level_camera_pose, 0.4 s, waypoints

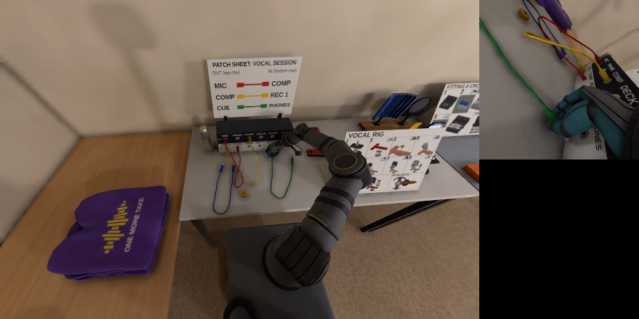R 181 680 562, 1 99 14, -100 0 6, 10, tips 13 28 104, 17 50 105, 3 50 105. Base. Head -5 52. Camera 701, 0 79 61, 100 0 0
R545670391501599514400500506010t500500500i500500500m500500500 B500500500 E500500

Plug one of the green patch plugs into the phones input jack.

R546663388501599514400500506000t500510497i500493498m500495498
